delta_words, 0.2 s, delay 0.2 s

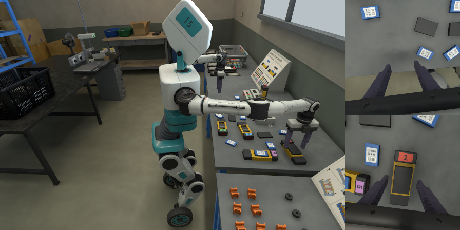R 619 725 776, 0 100 0, 100 0 -5, 77. L 331 648 1381, 0 100 0, -8 0 -100, 62. Base. Camera 1595, -3 53 85, 100 6 0

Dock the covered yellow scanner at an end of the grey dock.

R left 1 down 32 tipaway 0 close 40 L right 0 B500500500
